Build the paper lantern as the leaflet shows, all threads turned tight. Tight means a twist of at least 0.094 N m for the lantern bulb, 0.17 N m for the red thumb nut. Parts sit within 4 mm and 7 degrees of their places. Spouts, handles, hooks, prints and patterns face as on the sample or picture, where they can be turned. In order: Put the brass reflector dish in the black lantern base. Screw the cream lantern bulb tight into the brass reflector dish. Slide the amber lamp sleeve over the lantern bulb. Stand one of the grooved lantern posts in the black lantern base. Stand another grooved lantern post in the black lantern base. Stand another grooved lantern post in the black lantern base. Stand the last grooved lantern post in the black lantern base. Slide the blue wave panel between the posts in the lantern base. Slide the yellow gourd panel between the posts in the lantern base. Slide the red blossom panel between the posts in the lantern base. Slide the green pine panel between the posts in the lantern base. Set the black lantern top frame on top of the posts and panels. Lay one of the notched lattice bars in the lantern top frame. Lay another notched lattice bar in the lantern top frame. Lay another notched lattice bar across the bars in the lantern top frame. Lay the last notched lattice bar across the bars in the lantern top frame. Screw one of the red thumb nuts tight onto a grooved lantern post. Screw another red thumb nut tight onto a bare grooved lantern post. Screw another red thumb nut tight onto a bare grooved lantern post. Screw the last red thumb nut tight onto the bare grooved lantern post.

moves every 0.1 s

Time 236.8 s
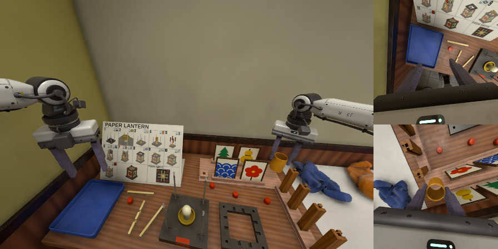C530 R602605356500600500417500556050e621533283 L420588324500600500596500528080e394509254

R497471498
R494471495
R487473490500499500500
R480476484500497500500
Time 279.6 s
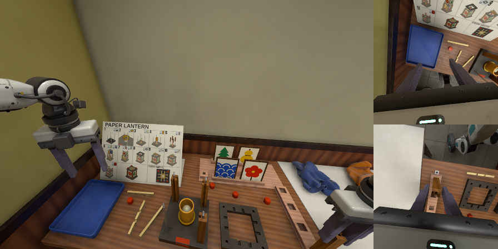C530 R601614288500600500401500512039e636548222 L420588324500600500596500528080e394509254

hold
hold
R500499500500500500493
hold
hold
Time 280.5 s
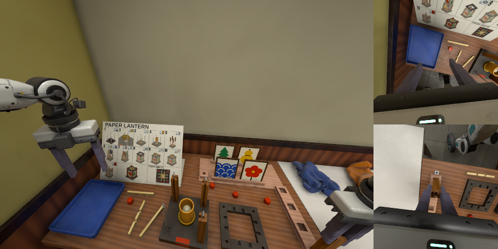C530 R601614288500600500401500512022e636548222 L420588324500600500596500528080e395509254

hold
hold
hold
R500489500500500500493
R499477500
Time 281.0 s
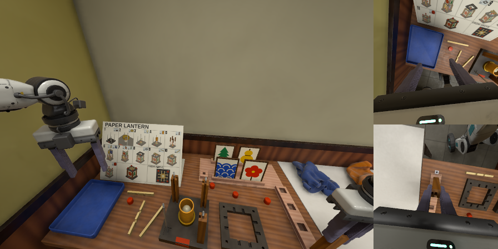C530 R600610288500600500401500512022e636548222 L420588324500600500596500528080e394509254

R497473501e501503507
R493472503e502497514
R481474507e504488526
R469477511
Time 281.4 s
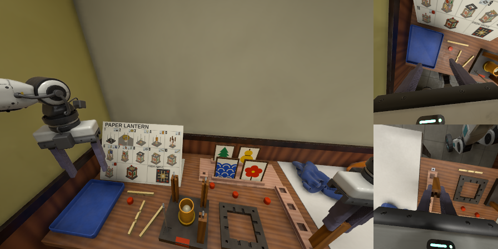C530 R594598291500600500401500512022e637546228 L420588324500600500596500528080e394509254

R460479514
R455481516500501500500
R454482516
R453482517500501501500
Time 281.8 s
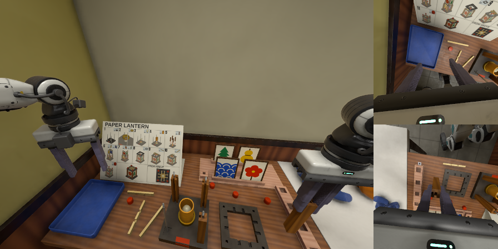C530 R575589297501600500401501513022e635541254 L420588324500600500596500528080e395509254

R453482516
R453482514e476482553
R452481512500501501500e470477550
R452481510
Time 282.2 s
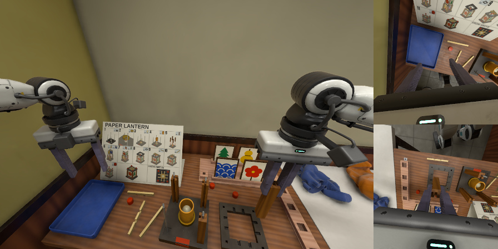C530 R553581303501600500401501515022e624533279 L420588324500600500596500528080e395509254

R452482507
R451481505
R451481502500501500500
R451481501
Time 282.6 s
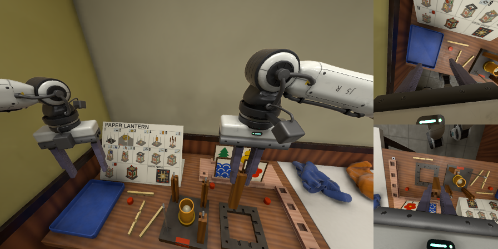C530 R531573305501600499401501516022e606524296 L420588324500600500596500528080e395509254

R451481499
R451482496e456479517
R452482494500501501500
R452481493
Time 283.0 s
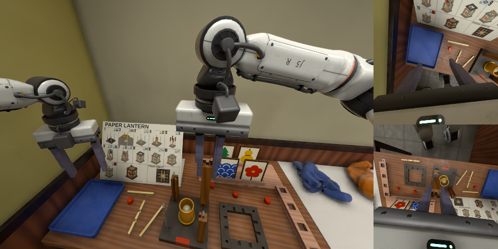C530 R510564303501600499401501517022e585515305 L420588324500600500596500528080e395509254

R451481492
R452483492
R452488492501501501500
R455496493
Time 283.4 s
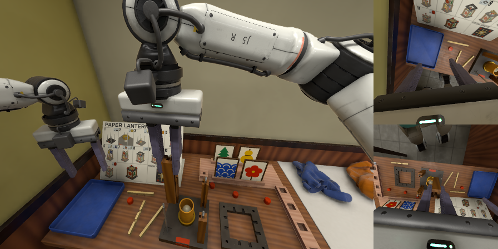C530 R488558299501600500402501518022e563508306 L420588324500600500596500528080e395509254

R472511496
R491522499
R500517501
hold
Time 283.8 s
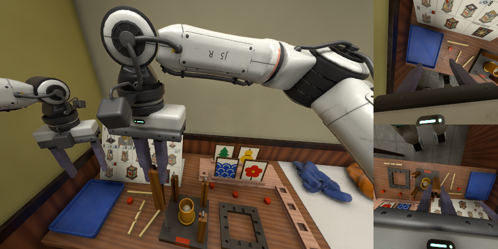C530 R483564299500600500402500518022e556510307 L420588324500600500596500528080e394509254

hold
hold
R501503505
R502506509
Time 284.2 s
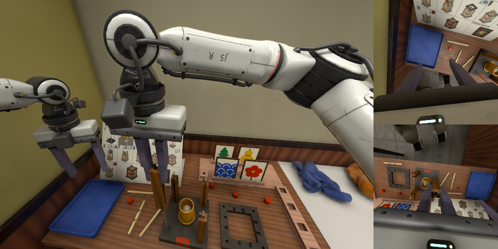C530 R483565300500600500402500518022e557510307 L420588324500600500596500528080e395509254

R501507508
R500506505
R500506502
R500507501
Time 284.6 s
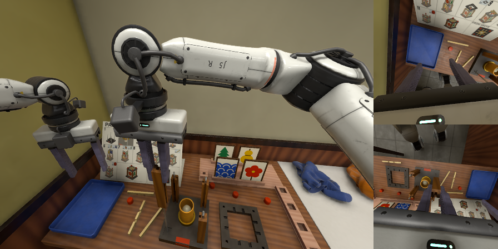C530 R483568302500600500402500518022e557512308 L420588324500600500596500528080e395509254

hold
R500501500
hold
hold
R500514500
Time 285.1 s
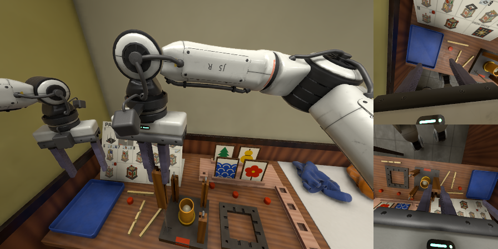C530 R483569302500600500402500518022e557512308 L420588324500600500596500528080e394509254

R500529500
R500539500
R500543500
R500545500
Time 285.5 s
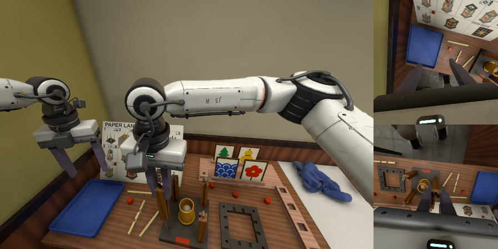C530 R483587302500600500402500518022e558520311 L420588324500600500596500528080e394509254

R500545500
R500541500
R500534500
R500523500
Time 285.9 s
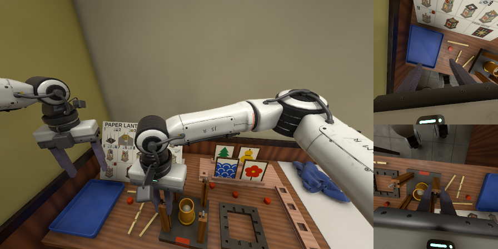C530 R483604302500600500402500518022e557529313 L420588324500600500596500528080e394509254

R500513500
R500508500
R500508500e499500500
R500508500
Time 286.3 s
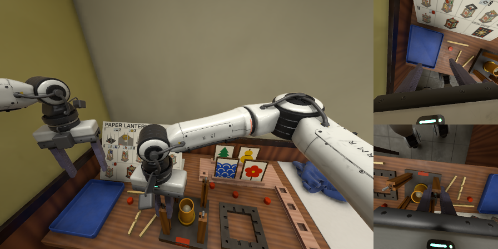C530 R483609302500600500402500518022e557531313 L420588324500600500596500528080e395509254

R500507500
R500505500
hold
R500505500499501500500
hold
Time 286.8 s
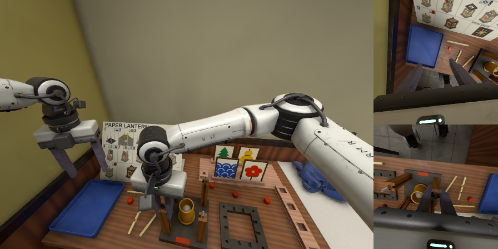C530 R483609302500600500402500518022e557531313 L420588324500600500596500528080e394509254

R500504500
R500502500
R500499500
R501499500499499500500
R501500500
R500501500
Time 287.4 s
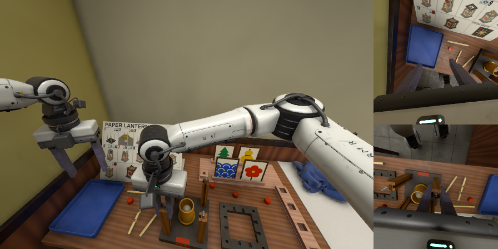C530 R484609302500600499402500517022e557531313 L420588324500600500596500528080e395509254

R499500501
R499500500500501500500
R500500499500502500500
R500500500500500500500
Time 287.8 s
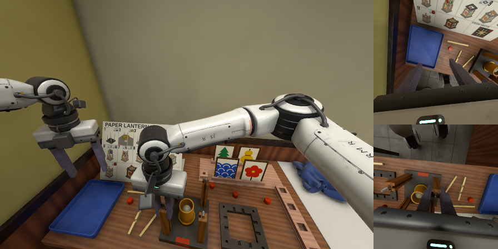C530 R483609302500600499402500519022e557531313 L420588324500600500596500528080e394509254

R501500501
R500500500500499500500
R499501500
R499502500500500500500
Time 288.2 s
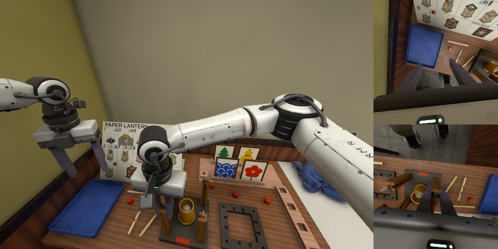C530 R483609302500600499402500517022e557531313 L420588324500600500596500528080e394509254

R500503500
R500503500
hold
hold
R500501500500500500512
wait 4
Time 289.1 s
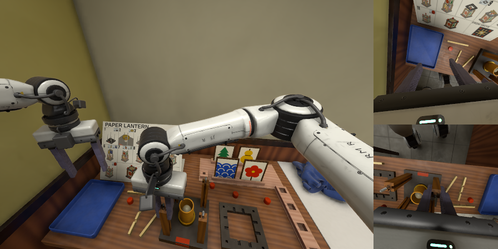C530 R483610302500600500402500518022e557532313 L420588324500600500596500528080e394509254

hold
hold
hold
hold
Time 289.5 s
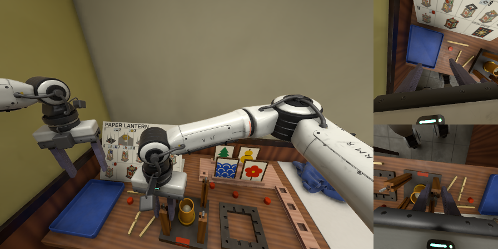C530 R483610302500600499402500518034e557532313 L420588324500600500596500528080e395509254

hold
hold
hold
hold
R500487500
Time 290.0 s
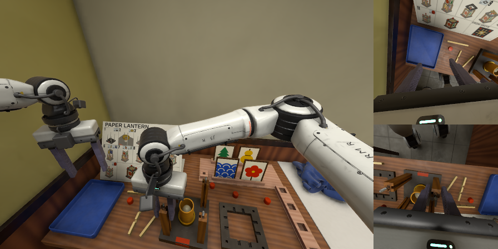C530 R483610302500600499402500518034e557532313 L420588324500600500596500528080e395509254

R501473501
R505462504
R510459509500503500494
R520466518500514500500
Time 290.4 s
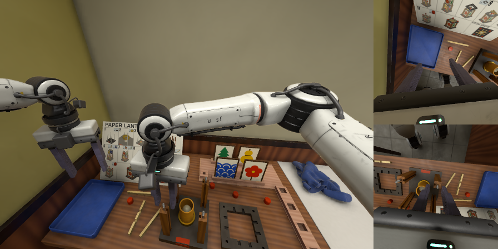C530 R486595304500600500402500519034e561525312 L420588324500600500596500528080e395509254

R530477526500524500500
R535486531500527499500
R536491533500527499500
R537494533500526500500
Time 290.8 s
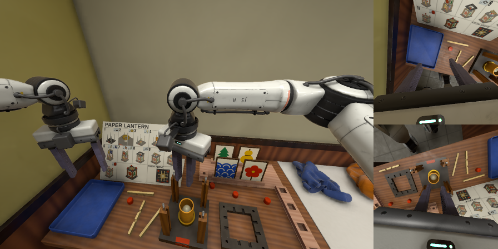C530 R500587317500600500417500556028e575522310 L420588324500600500596500528080e394509254

R537497533500525500500
R537501533500525499500
R537505533500526499500
R537509533500526499500e522503492
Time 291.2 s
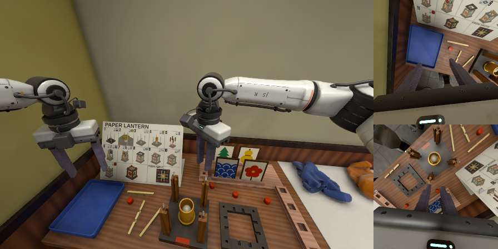C530 R517587332500600499445500584028e588524306 L420588324500600500596500528080e395509254

R536512532501525499500
R535515531501524499500
R534518531500523500500
R534518531500523500500
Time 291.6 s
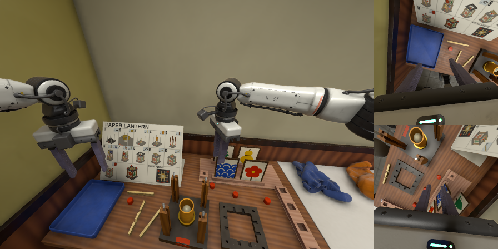C530 R533594346500600499480501598028e595527304 L420588324500600500596500528080e394509254

R534518529501523499500
R528516525501520499500
R521512519501515500500
R512507511501508500500
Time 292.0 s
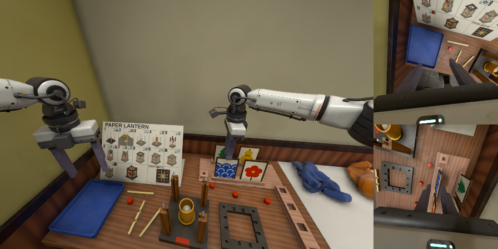C530 R545601357500600499510501599028e597531303 L420588324500600500596500528080e394509254

hold
hold
hold
hold
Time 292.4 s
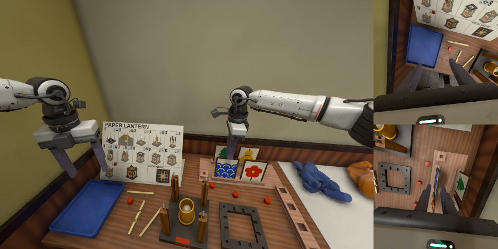C530 R546602358500600500513500599028e598531303 L420588324500600500596500528080e395509254

R499508500500500500500
R499517500500501500500
R500521500
R500521500
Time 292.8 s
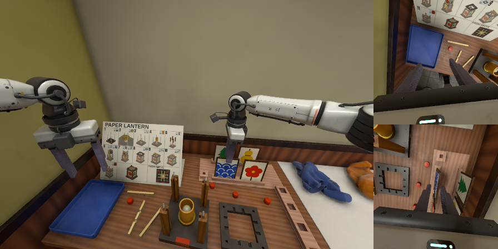C530 R546608358500600500513500599028e597533304 L420588324500600500596500528080e395509254

R500520499
R500518500
R500511500
hold
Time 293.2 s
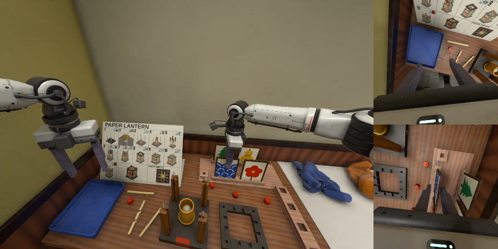C530 R546615358500600500513500599028e597536304 L420588324500600500596500528080e394509254

hold
R500499500500500500495
hold
hold
hold
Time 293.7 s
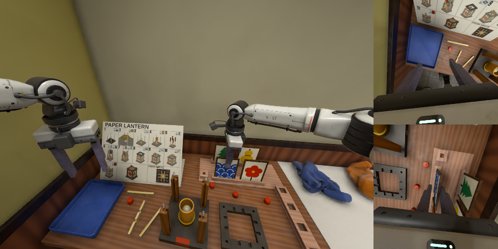C530 R546615358500600500513500599023e597536304 L420588324500600500596500528080e395509254

R500500500500500500495
hold
R500500500500500500495
hold
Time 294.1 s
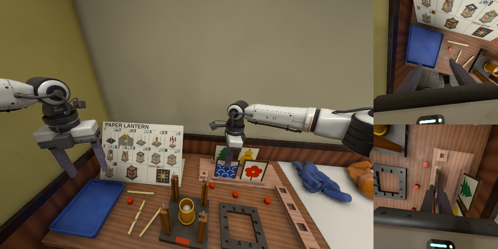C530 R546615358500600500513500599013e597536304 L420588324500600500596500528080e395509254

R500500500500500500496
hold
R500500500500500500497
hold
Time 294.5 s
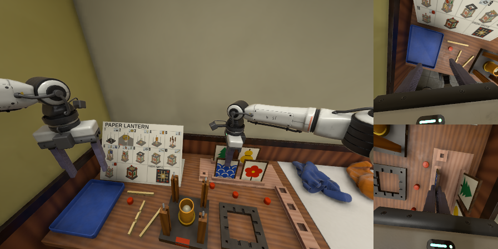C530 R546615358500600500513500599005e597536304 L420588324500600500596500528080e395509254

hold
hold
R500489500500500500497
R499478499500499500500e500487499
R495475497500492500500e499486499
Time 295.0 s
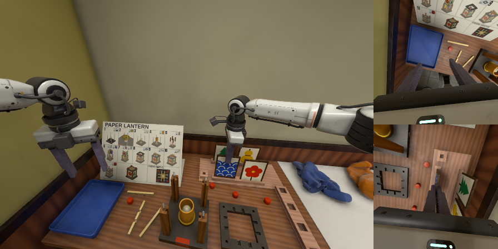C530 R546609358500600500511500599004e597534304 L420588324500600500596500528080e394509254

R491477495500482500505
R487480494500472500500
R484481492500465500500
R482482490499462500500
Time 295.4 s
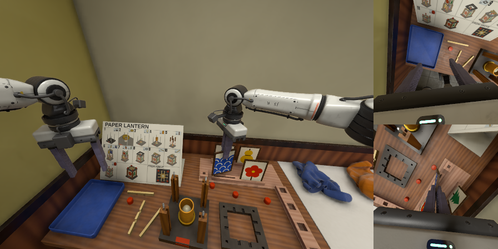C530 R539599354500600500466500594005e596530304 L420588324500600500596500528080e395509254

R482483490499462500500
R482483491500462500500
R482483491500462500500
R482483490500462500500
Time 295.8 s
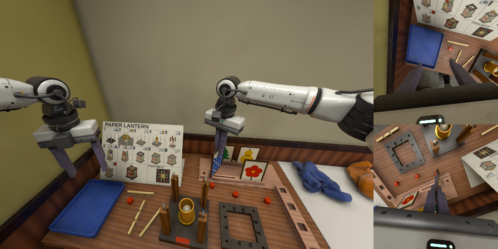C530 R531592350500600500419500559005e592528305 L420588324500600500596500528080e395509254

R482483490500462500500
R482482491500462501500
R483483491500462500500e491492502
R482483491500462500500e488490503
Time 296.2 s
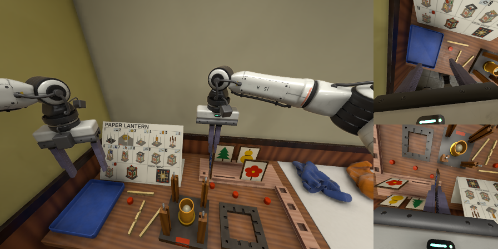C530 R523584346500600500400500504005e588525307 L420588324500600500596500528080e394509254

R482483491499462500500
R482483491500462500500
R482483490500462501500
R483483490500462500500
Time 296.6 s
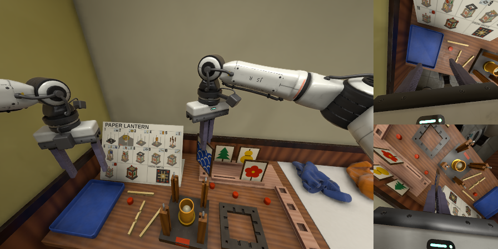C530 R515576342500600500415500447005e582522308 L420588324500600500596500528080e394509254

R482483491500462500500
R482483491500462500500
R482483491500462500500
R483483491500464500500
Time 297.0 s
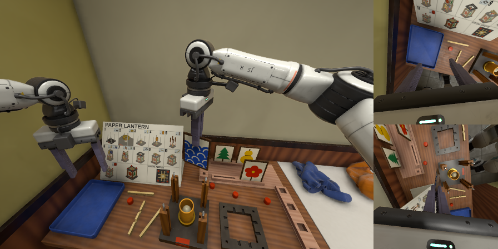C530 R507569337500600500458500409005e576520309 L420588324500600500596500528080e394509254

R485485492499467500500
R491491495499480500500
R497497498500494500500
hold
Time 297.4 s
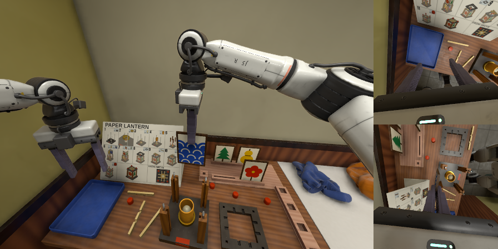C530 R504565335500600500482500402005e571518309 L420588324500600500596500528080e394509254

hold
R499503490
R497505481e506498498
R497509480500499500500
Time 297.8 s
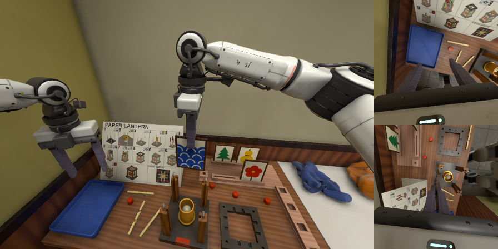C530 R503567330500600500482501402005e573518309 L420588324500600500596500528080e394509254

R497513484
R499517491
R500517497
R500513500
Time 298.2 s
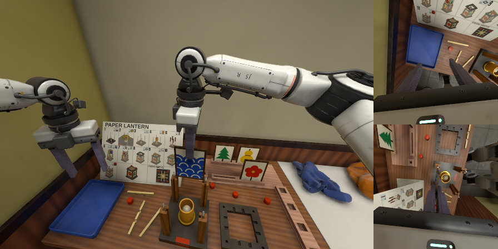C530 R503574327500600500482500402005e574520309 L420588324500600500596500528080e394509254

R500510500
R500508500
R500507501
R500504500
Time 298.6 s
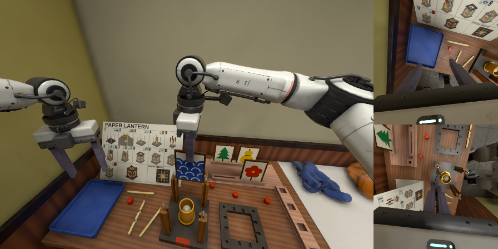C530 R503577327500600500482500402005e575522310 L420588324500600500596500528080e394509254

hold
R500500500
hold
R500502500
R500513500
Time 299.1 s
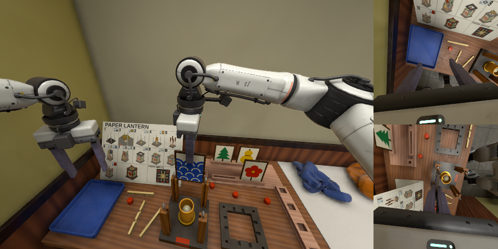C530 R503578327500600500482500402005e575523310 L420588324500600500596500528080e394509254

R500526500
R500533500
R500535500
R500536500
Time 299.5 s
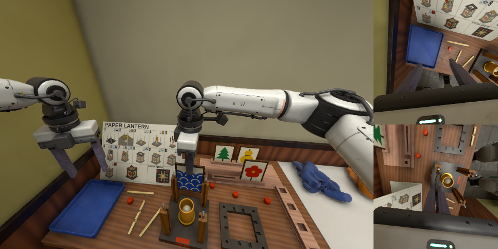C530 R503593327500600500482500402005e576529311 L420588324500600500596500528080e394509254

R500536500
R500532500
R500526500
R500518500
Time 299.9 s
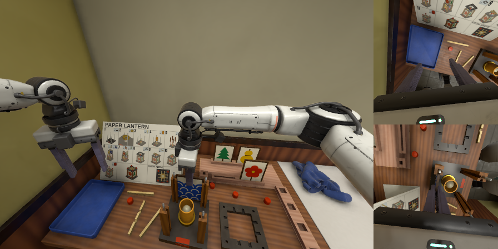C530 R503606327500600500482500402005e576536312 L420588324500600500596500528080e394509254

R500511500
R500509500
R500508500
hold
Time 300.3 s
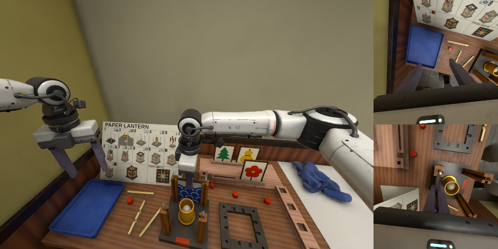C530 R503610327500600500482500402005e576538312 L420588324500600500596500528080e394509254

R500501500
hold
hold
R500501500500500500515
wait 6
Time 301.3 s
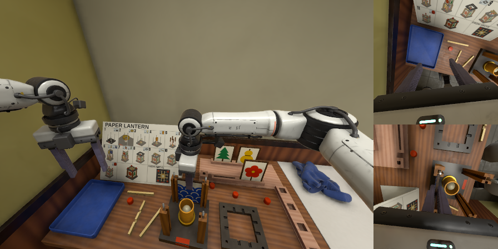C530 R503610327500600500482500402019e576538312 L420588324500600500596500528080e394509254

hold
hold
hold
R500485500e501488499
R501470501e500483499
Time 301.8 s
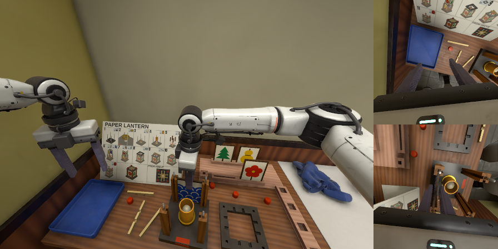C530 R503605327500600500482500402020e576536312 L420588324500600500596500528080e395509254

R508462506e507483497
R516462512500500500508
R528475520
R538492526
